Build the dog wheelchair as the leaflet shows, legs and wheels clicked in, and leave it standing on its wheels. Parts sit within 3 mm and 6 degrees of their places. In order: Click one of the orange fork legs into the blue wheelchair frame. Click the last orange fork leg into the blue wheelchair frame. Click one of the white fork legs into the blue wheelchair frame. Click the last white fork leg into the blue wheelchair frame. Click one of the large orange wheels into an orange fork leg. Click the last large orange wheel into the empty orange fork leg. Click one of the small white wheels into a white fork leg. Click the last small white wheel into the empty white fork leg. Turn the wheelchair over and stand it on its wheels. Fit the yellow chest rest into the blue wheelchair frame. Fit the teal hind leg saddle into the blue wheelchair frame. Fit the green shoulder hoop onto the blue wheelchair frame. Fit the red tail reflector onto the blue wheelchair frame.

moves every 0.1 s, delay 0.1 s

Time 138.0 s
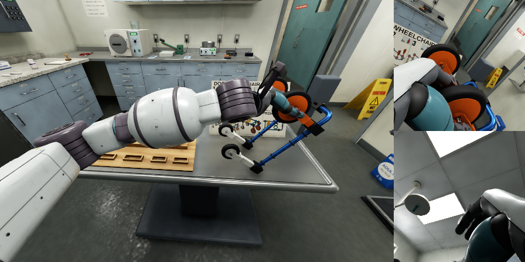C536 R642553330422486561517401499050t522523653i530593655m506593655e613643233 L577556352592539494494501400029t522467653i534417654m509418654e418570323 E503536

R461500525 L466506503499500486500e464537475
R461499524 L466508503499500486500e467538472
R462500524 L466511504499501486500t502462486i498518494m499517494e469539470
R462500524 L468513504499501486500e472539468
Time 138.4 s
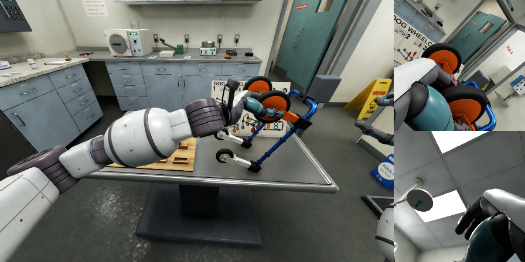C536 R625553340423486562517401499050t522523653i530593655m506593655e605646238 L562556353598520494494502400029t522468653i534418654m509418654e403584314 E503536

R462501524 L472515504498500487500e478536469
R462501525500501500500 L478515503498500490500
R463501525 L488513503498500494500
R464501524 Lt503462486i497517494m499518493
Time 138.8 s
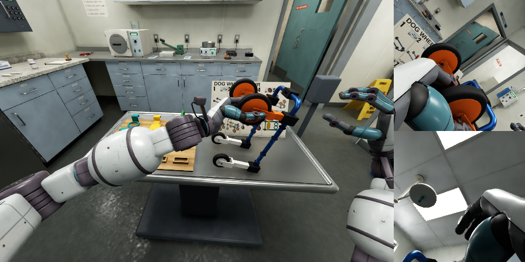C536 R608553351423486562517401499050t522523653i530593655m506593655e597648243 L550558354600504494494502400029t523468653i535418654m509418654e392597302 E503536

R471501520
R479501516
R489501509
R497501503 Lt503460485i497518494
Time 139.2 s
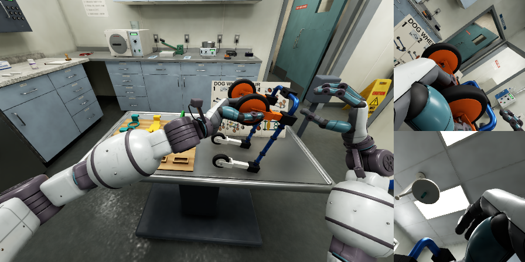C536 R596553359423486562517401499050t522523653i530593655m506593655e589649248 L549559354600502494494502400029t523468653i534417654m510418654e391599300 E503536

hold
hold
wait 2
R501502502
R502502503
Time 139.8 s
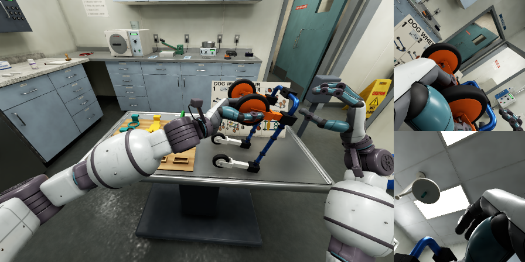C536 R596553359423486562517401499050t522523653i530593655m506593655e589649248 L549559354600502494494502400029t523468653i534417654m510418654e391599300 E503536

hold
hold
hold
R493501509500500502500e495501504
R485500517500499504500t500502500i500498500m500498500e489501509
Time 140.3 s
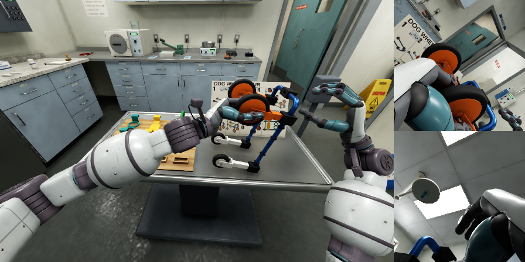C536 R596553359423486562517401499050t522523653i530593655m506593655e589649249 L549559354600502494494502400029t523468653i534417654m510418654e391599300 E503536

R480498521500499505500t500505500i500495500m500495500e495499507
R480497520t500510498i500493499m500497499e500497505
R482498518t500501500i500499500m500499500e497497507 L504508502
R485497515500500501500t500501500i500498500m500497500e493498509
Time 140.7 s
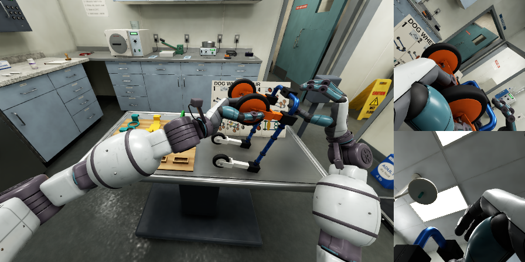C536 R588551366423482562522402499042t522527653i530589655m506590654e587648252 L549558353600502494494502400029t523468653i534417654m510418654e391599300 E503536

R490499509t500502501i500496501m500494501
Rt500508500i500491500m500490500
Rt500511500i500489500m500490500
R502501501t501513497i500490497m500495498
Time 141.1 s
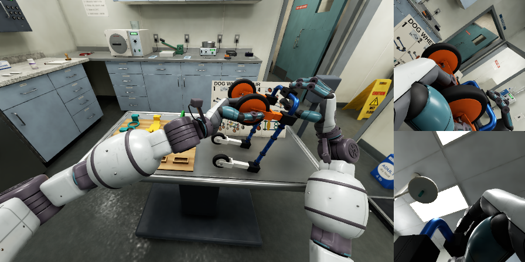C536 R584550370423482561522403499033t522531653i530585655m506584655e585648254 L549558353600502494494502400029t523468653i534417654m510418654e392599300 E503536

Rt500498500i500499500m500499500
Rt501508498i500492498m500496499
Rt502527491i500480494m500489497
Rt505544480i499469487m501483493
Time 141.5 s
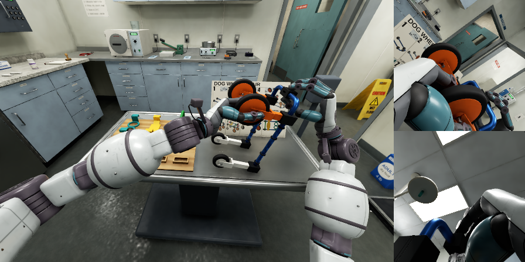C536 R584550370423482561522403499024t522536653i530580655m506580654e585648254 L549558353600502494494502400029t523468653i534417654m510418654e391599300 E503536

Rt506546478i499468486m501483493
Rt506546478i500467486m501483493 Lt502460485m498519493
Ri504467486
Rm500482492
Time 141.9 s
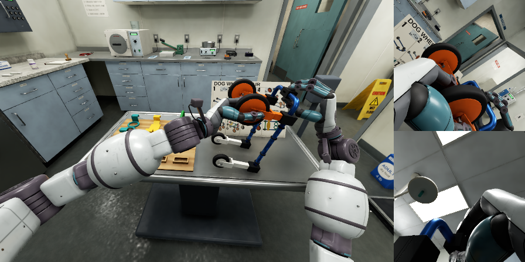C536 R584550370423482562522403499019t522539652i530578654m507579654e585648254 L549558353600502494494502400029t523467653i534417654m510418654e391599300 E503536

Rt504544479i498468486m500483493
Rt505542480i500469487m500484493
Rt505541482i501470488 L501500501500500500500
hold
